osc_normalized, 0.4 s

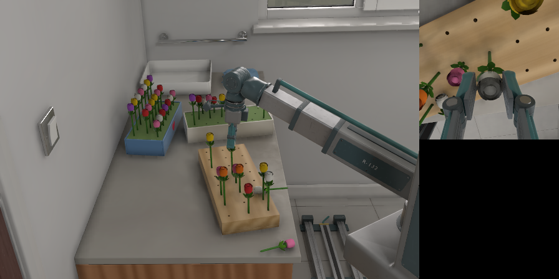R 615 310 183, 5 7 -100, 77 -64 0, 28. Base. Camera -567 1048 983, 76 -42 -49, -50 -87 -3

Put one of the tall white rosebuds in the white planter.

[0.000, 0.000, 0.069, 0.000, 0.000, 0.000, 0.54, 0.000, 0.000, 0.000]
